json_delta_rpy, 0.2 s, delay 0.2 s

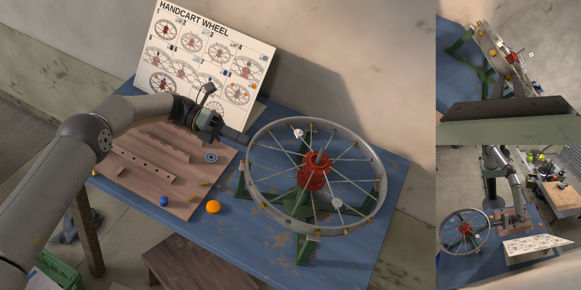R 727 -109 128, 0 -100 0, -51 0 86, 19. Camera 37 -334 916, 61 26 -75, 48 -87 9

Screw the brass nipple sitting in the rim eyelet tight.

{"arm": {"position": {"x": -0.8, "y": -0.9, "z": 0.4}, "rotation": {"roll": 0.5, "pitch": 4.7, "yaw": -0.1}}}
